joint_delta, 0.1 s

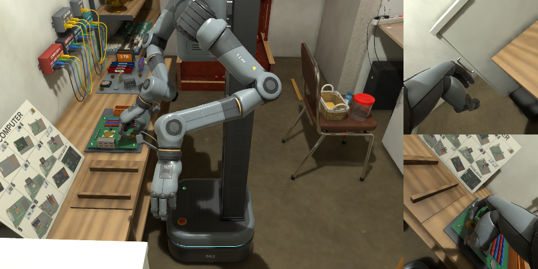R joints 39 7 -98 97 -2 -87 98, 317 171 65, 0 -1 -100, 98 21 0, 7, tips 17 29 108, 25 61 109, 6 45 63, -14 42 57. L joints -51 19 32 126 8 -71 66, 146 619 156, -1 0 -100, -8 -100 0, 40, tips 16 -18 124, 26 -75 124, 6 -75 124, -13 -40 67. Torso joints 762. Base. Camera 34 1249 872, 1 -80 -60, -100 0 0

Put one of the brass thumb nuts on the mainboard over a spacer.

R501483492471500521506493t503512495i499488493m500500500r500500500 L499500500502500498500501t500500500i500500500m500500500r500500499 B500500500
